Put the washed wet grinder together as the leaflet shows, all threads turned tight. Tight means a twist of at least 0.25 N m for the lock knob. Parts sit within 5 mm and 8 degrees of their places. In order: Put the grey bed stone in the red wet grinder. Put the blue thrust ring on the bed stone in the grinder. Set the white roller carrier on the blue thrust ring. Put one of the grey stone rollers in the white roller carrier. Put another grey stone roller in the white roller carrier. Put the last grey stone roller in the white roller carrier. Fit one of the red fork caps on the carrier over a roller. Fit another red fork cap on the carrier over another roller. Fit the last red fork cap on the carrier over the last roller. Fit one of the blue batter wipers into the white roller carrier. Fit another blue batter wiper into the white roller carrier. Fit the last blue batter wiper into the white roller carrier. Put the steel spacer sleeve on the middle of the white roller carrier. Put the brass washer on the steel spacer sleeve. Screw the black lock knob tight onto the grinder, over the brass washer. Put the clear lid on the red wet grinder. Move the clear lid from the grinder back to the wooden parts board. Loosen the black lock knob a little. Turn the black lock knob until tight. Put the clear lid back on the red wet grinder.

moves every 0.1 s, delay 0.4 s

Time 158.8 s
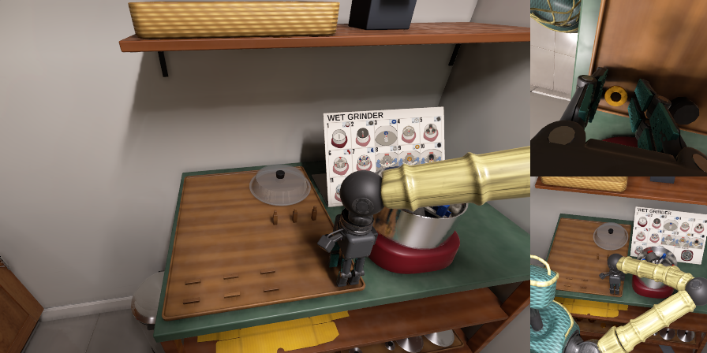C534 R545633344500600500486500599042e645528298 E508534

hold
hold
hold
R499500500500500500490
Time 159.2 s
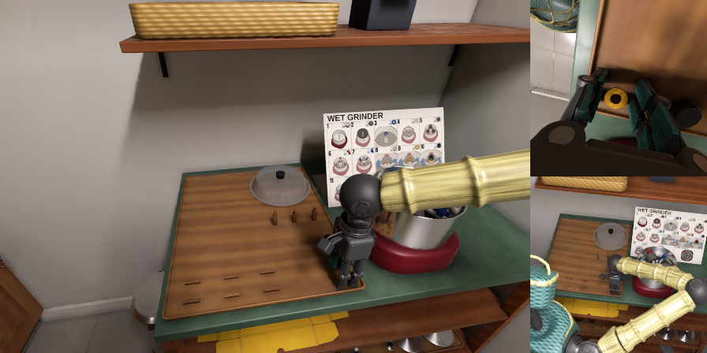C534 R545635344500600500486500599042e645529298 E508534

R499500500500500500490
R500501500500500500467
hold
hold
hold
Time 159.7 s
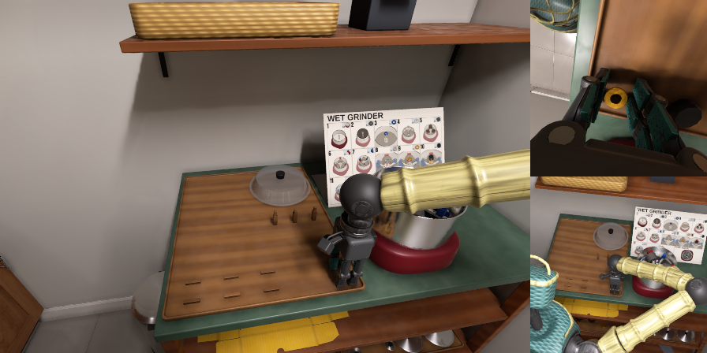C534 R545634344500600500486500599033e645529298 E508534

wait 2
R500487500
R500472501
R501456501e504484483
R503446503e506483479
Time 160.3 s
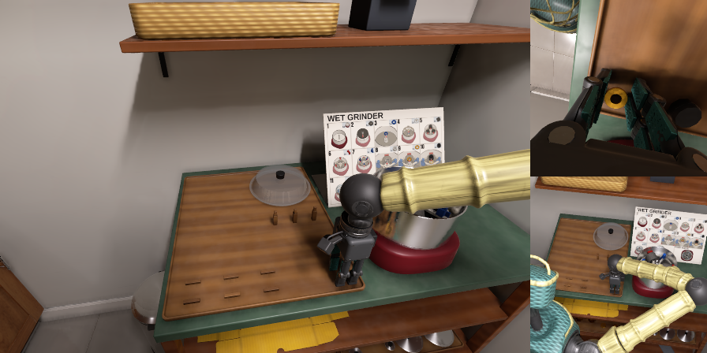C534 R545634344500600500486500599032e645529298 E508534

R509440507e507482476
R516439512e508484475
R524442518e509489476
R531448523e509494479
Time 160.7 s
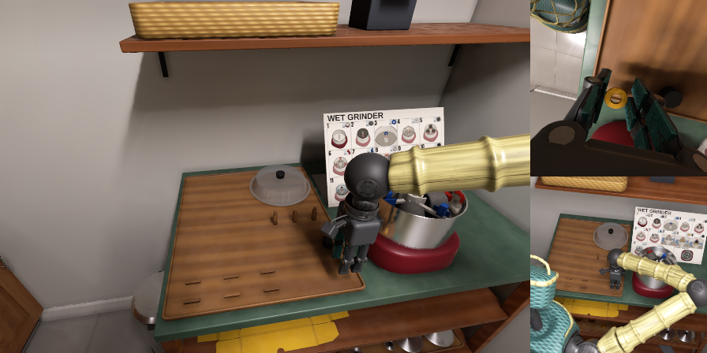C534 R545620345500600500486500599032e646524294 E508534

R539458528e509499483
R545468533e510504487
R549478536e509507491
R551487537e508509495
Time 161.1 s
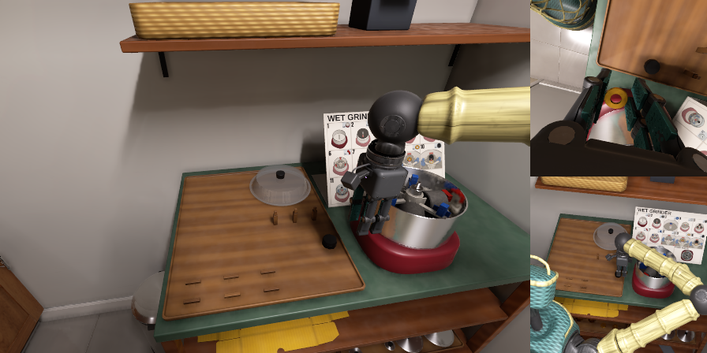C534 R552597350499600500485500599032e650517283 E508534

R546495533e506509499
R538502527e505509501
R526508519
R515510511
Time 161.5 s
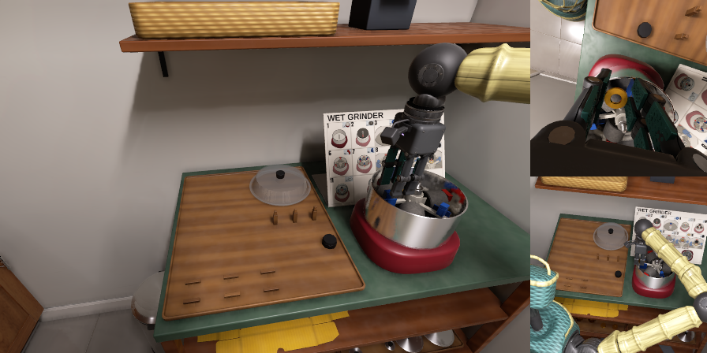C534 R573581365499600500485500599032e654519276 E508534

R507507505
hold
R499500500
hold
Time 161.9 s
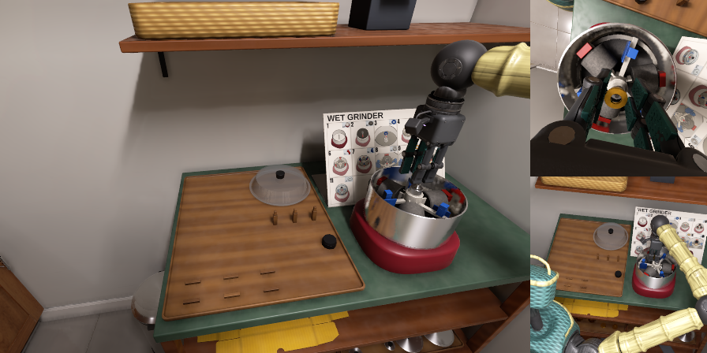C534 R588583375499600500486500599032e657523276 E508534

R499501500
R499505500
R499510500
R499513500
